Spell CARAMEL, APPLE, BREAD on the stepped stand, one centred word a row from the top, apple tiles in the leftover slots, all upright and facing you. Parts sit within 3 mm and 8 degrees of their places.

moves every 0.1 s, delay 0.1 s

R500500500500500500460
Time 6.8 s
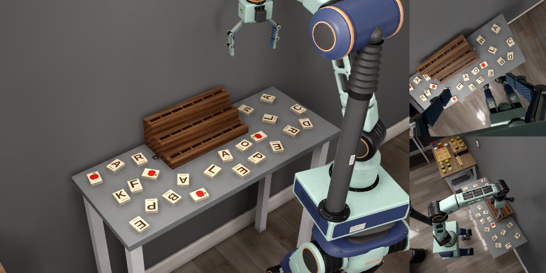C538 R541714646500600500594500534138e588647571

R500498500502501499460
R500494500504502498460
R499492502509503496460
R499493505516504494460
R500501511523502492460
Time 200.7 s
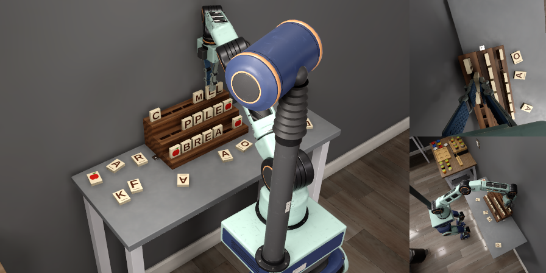C538 R506762668500600501561501421011e521683581

R496497506
R498499504501500501500
hold
R500499500
hold
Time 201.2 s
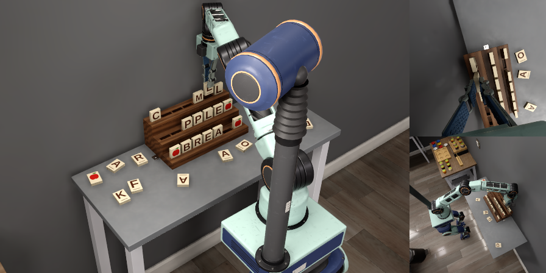C538 R505760671497600504561505421011e522684582

hold
hold
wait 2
R500501500501501501500
R501503499
R501503498501501501500
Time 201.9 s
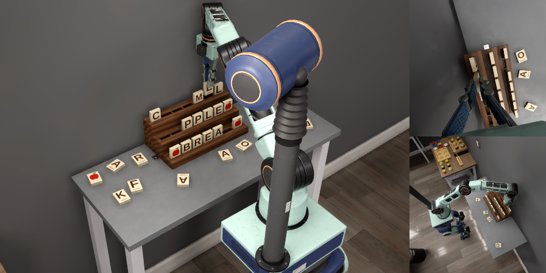C538 R504759671497600504561505421011e522683582

R500504499
R500505500
R500505500
R500505500
R500505500
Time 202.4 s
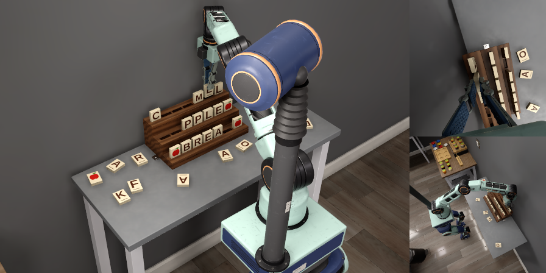C538 R505762671496600505560507420011e522682581

R500505500
R500505500
R500506500
R500506500
R500505500
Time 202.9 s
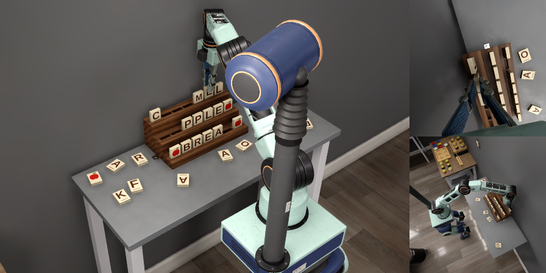C538 R505765671495600506560507420011e521682581

R500505500
R500504500
hold
hold
R500501500500500500511
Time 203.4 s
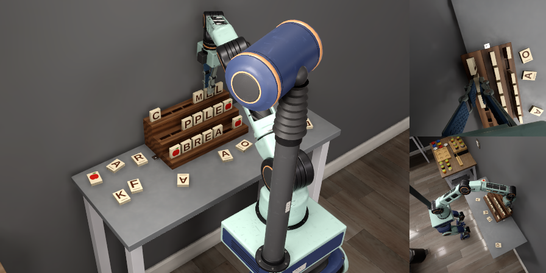C538 R505766671496600506560507420011e521683581

hold
hold
hold
hold
hold
R500495500
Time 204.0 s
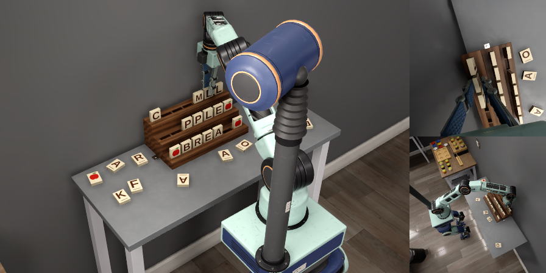C538 R505767671496600506560507420022e521683581

R502488499500499500500
R510480499501495500500
R521477498503491500531e507482490
R538484497505485499500
R550495495506481498500
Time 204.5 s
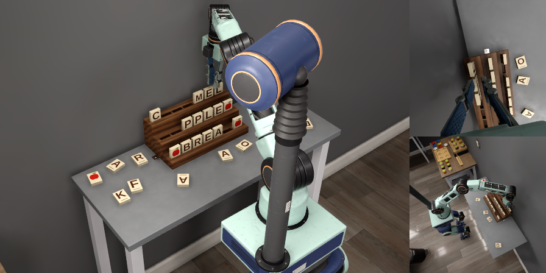C538 R511758670495600508568510427024e523678579

R558504495506481498500
R560509495506482498500
R559513495505484498500
R558515495505485498500
R558517495505486498500
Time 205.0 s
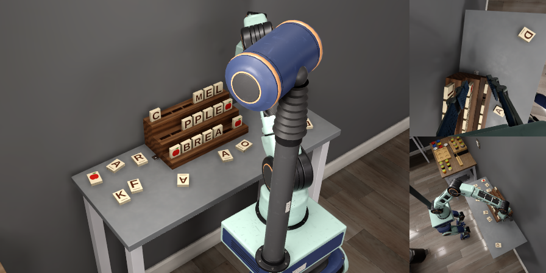C538 R539762668494598517587513452053e536666573

R557518495504487497500
R557520496504487497500
R555522496505486497500
R556523495505486497500
R554524495506485496500
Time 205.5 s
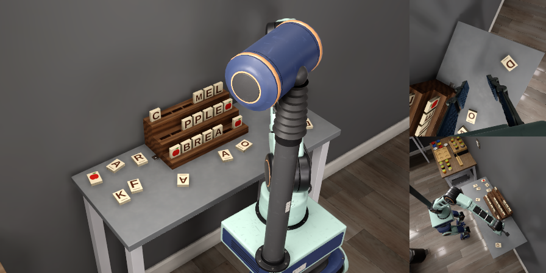C538 R573773665494597524597512480053e553665574

R554527495507483495500
R550529495507482495500
R540529496506482494500
R529526497506484494500
R515520499504490496500
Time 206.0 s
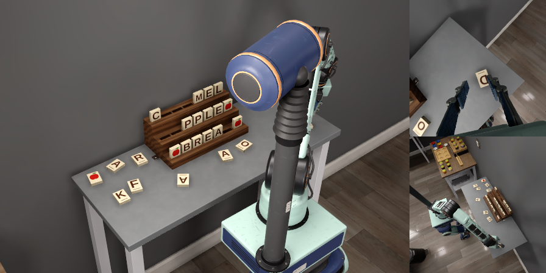C538 R599789663493594533599503513053e573669576

R506514499502496499500
R500507500
hold
hold
hold
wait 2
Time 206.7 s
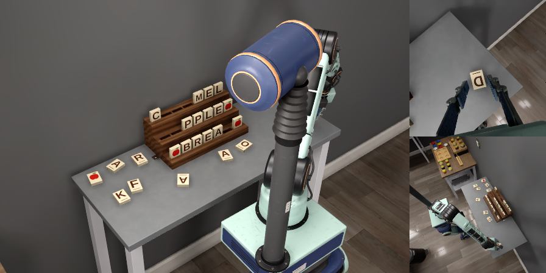C538 R601794662493593535598500519053e579672576

hold
R500506499500499499500
R500512498
R500515499
R500514500
R500511501
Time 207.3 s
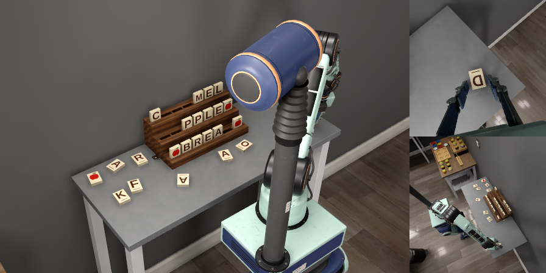C538 R601799662493593535598500520053e580674578

R500506500
R500502500
hold
R500500500500500500477
R500500500
